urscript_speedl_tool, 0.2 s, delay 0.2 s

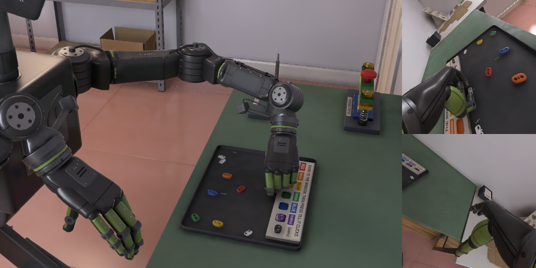R -153 577 657, 0 100 0, 94 0 -33, 96, tips 15 -12 123, 21 106 124, 4 106 125, -13 107 122, -28 104 102. L 169 788 1046, 0 100 -3, 17 3 98, 5, tips 18 -32 107, 18 -60 108, 7 -44 70, -10 -40 62, -21 -40 55. Base. Camera 789, 0 52 86, 100 0 0

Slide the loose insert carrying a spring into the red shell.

speedl(in_tool([0.000, 0.000, 0.000, 0.00, 0.00, 0.00]), a=5) # right
rq_move(0) # right
set_thumb([0.000, 0.000, 0.000]) # right
set_index([0.000, 0.000, 0.000]) # right
set_middle([0.000, 0.000, 0.000]) # right
set_ring([0.000, 0.000, 0.000]) # right
set_little([0.000, 0.000, 0.000]) # right
speedl(in_tool([-0.004, -0.002, -0.026, 0.00, 0.00, 0.00]), a=5) # left
rq_move(255) # left
set_thumb([0.000, 0.000, 0.000]) # left
set_index([0.000, 0.000, 0.000]) # left
set_middle([0.000, 0.000, -0.009]) # left
set_ring([0.000, -0.004, -0.007]) # left
set_little([-0.001, -0.004, -0.005]) # left
set_base([0.000, 0.000, 0.00])
